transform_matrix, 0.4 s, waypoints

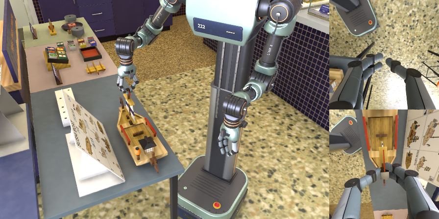R 347 -345 276, 3 -3 -100, 88 -48 4, 9, tips 0 -14 145, 12 7 146, -12 16 146. L 381 215 194, 0 -1 -100, 45 89 0, 5, tips 0 12 146, 12 -10 146, -12 -11 146. Base. Camera 1190 508 1024, -64 -48 -59, -59 81 -2
right matrix: 0.483 0.875 0.027 0.347 0.876 -0.482 -0.028 -0.345 -0.012 0.038 -0.999 0.276; gripper: 0.009; thumb: 0.000 -0.014 0.145; index: 0.012 0.007 0.146; middle: -0.012 0.016 0.146
left matrix: -0.894 0.447 0.002 0.381 0.447 0.894 -0.005 0.215 -0.004 -0.004 -1.000 0.194; gripper: 0.005; thumb: 0.000 0.012 0.146; index: 0.012 -0.010 0.146; middle: -0.012 -0.011 0.146
base: 0.000 0.000 0.000

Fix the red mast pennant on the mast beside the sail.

right matrix: 0.482 0.875 0.028 0.346 0.876 -0.482 -0.028 -0.345 -0.011 0.038 -0.999 0.266; gripper: 0.000; thumb: 0.000 0.008 0.133; index: 0.012 -0.011 0.137; middle: -0.012 -0.003 0.138
left middle: -0.012 -0.010 0.146
